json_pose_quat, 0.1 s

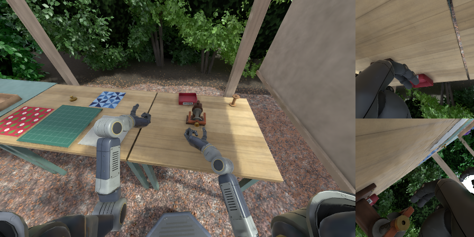R 524 -131 124, 98 -20 0, 19 93 -31, 62, tips 15 8 124, 24 85 125, 7 86 125, -10 40 66, -21 39 60. L 588 158 221, 100 -9 0, 4 45 89, 60, tips 15 -9 124, 24 -84 125, 6 -84 125, -10 -40 66, -21 -39 60. Base. Camera 113 -4 637, 70 -4 -71, -5 -100 0
{"right": {"position": [0.524, -0.131, 0.124], "rotation": [0.685, -0.043, 0.704, -0.181], "gripper": 0.062, "thumb": [0.015, 0.008, 0.124], "index": [0.024, 0.085, 0.125], "middle": [0.007, 0.086, 0.125], "ring": [-0.010, 0.040, 0.066], "little": [-0.021, 0.039, 0.060]}, "left": {"position": [0.588, 0.158, 0.221], "rotation": [0.617, 0.397, 0.585, 0.345], "gripper": 0.060, "thumb": [0.015, -0.009, 0.124], "index": [0.024, -0.084, 0.125], "middle": [0.006, -0.084, 0.125], "ring": [-0.010, -0.040, 0.066], "little": [-0.021, -0.039, 0.060]}, "base": [0.000, 0.000, 0.000]}

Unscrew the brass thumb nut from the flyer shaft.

{"right": {"position": [0.534, -0.134, 0.125], "gripper": 0.053, "thumb": [0.015, 0.012, 0.124], "index": [0.024, 0.081, 0.125], "middle": [0.007, 0.081, 0.125], "little": [-0.021, 0.039, 0.059]}, "left": {"ring": [-0.010, -0.041, 0.066]}}
